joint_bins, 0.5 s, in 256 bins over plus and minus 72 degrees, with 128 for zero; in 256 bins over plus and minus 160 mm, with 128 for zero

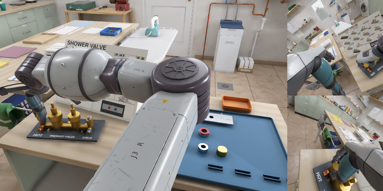R joints 138 19 -97 101 74 -57 44, 728 191 68, 1 -2 -100, 70 71 0, 21, tips 21 34 153, 34 77 155, 8 75 154. L joints 132 67 -57 113 81 -98 42, 673 349 314, 0 0 -100, -100 0 0, 119, tips 21 14 152, 30 -130 154, 6 -130 154. Torso joints 273. Camera 165 -341 547, 84 19 -51, 22 -98 -1

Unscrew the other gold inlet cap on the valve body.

127 129 129 125 140 133 105 14 128 124 129 129 130 128 128 130 129 129 128 128 128 128 128 128 255 128 128 128 128 128 128 128 128 128 126
